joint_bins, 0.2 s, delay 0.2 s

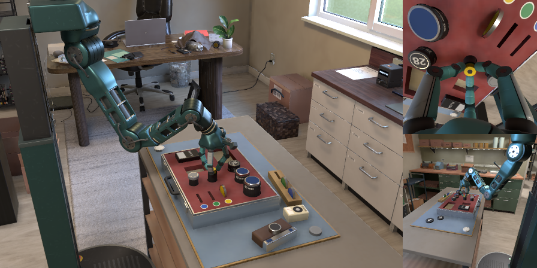R joints 40 23 106 24 -95 149, 449 -256 112, 0 -2 -100, -100 0 0, 22, tips 0 -19 152, 17 10 152, -17 10 152. Torso joints 673. Base. Camera 15 -1437 885, 28 85 -45, 95 -32 -1

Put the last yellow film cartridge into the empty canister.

128 128 128 128 128 128 34 128 125 129 130 130 129 125 129 129 128 128 128 128
